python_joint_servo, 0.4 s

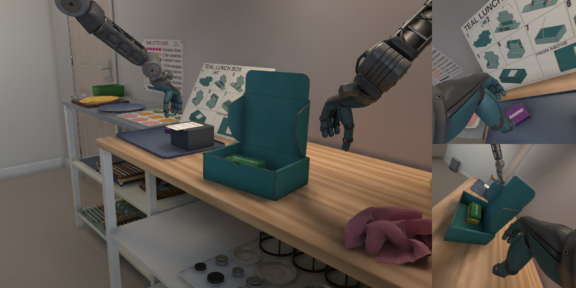R joints -36 55 -102 95 -95 -87 121, -187 -241 1013, 19 -1 -98, 91 39 17, 60, tips 15 9 125, 21 84 125, 4 84 125, -12 84 122. L joints 28 58 -78 94 13 -23 54, 435 271 946, 0 -1 -100, -92 39 0, 57, tips 15 -11 124, 21 -83 125, 4 -83 126, -13 -84 122. Torso joints 745. Base. Camera -1119 -41 1250, 96 9 -27, 9 -100 0
right.servo_j([-0.625, 0.953, -1.785, 1.667, -1.666, -1.527, 2.103])
right.gripper.move(0.060)
right.move_thumb(0.015, 0.009, 0.125)
right.move_index(0.021, 0.084, 0.125)
right.move_middle(0.004, 0.084, 0.125)
right.move_ring(-0.012, 0.084, 0.122)
left.servo_j([0.488, 1.004, -1.355, 1.640, 0.223, -0.403, 0.949])
left.gripper.move(0.057)
left.move_thumb(0.015, -0.011, 0.124)
left.move_index(0.021, -0.083, 0.125)
left.move_middle(0.004, -0.083, 0.126)
left.move_ring(-0.013, -0.084, 0.122)
torso.move(0.745)
base.move(0.000, 0.000, 0.000)

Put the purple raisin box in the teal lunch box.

right.servo_j([-0.626, 0.954, -1.786, 1.669, -1.667, -1.528, 2.102])
left.servo_j([0.436, 0.939, -1.339, 1.542, 0.113, -0.379, 1.036])
left.gripper.move(0.058)
left.move_index(0.021, -0.084, 0.125)
torso.move(0.744)
